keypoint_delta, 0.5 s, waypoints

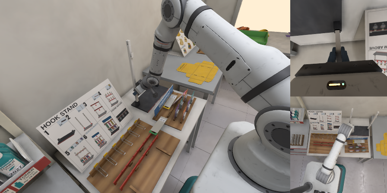R -108 567 720, -55 74 38, -57 0 -82, 16. Base. Camera 1415, -5 64 76, 100 8 0

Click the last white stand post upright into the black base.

R499533498493500488511501514 B500500500
